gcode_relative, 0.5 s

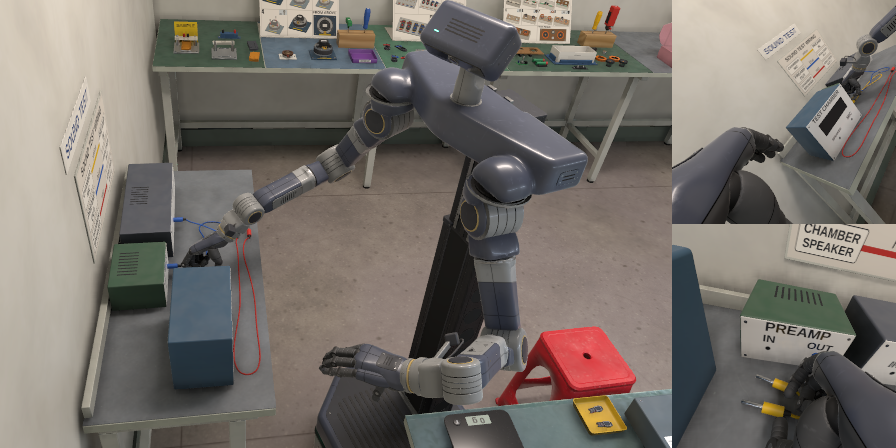R 562 -288 31, 21 37 -91, 87 -50 0, 13, tips 18 27 106, 18 66 108, 7 44 74, -10 40 66, -21 39 59. L 421 311 256, 27 -34 -90, -56 71 -44, 96, tips 15 12 123, 21 -106 124, 4 -106 125, -13 -107 122, -28 -104 102. Base. Camera 839 897 1198, -39 -68 -62, -89 44 9

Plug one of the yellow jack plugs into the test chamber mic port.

T1 G91 G1 X7.6 Y5.9 Z-20.7 A0.5 B-0.1 C-5.6 S12.5
T2 G91 G1 X0.1 Y0.4 Z-0.1
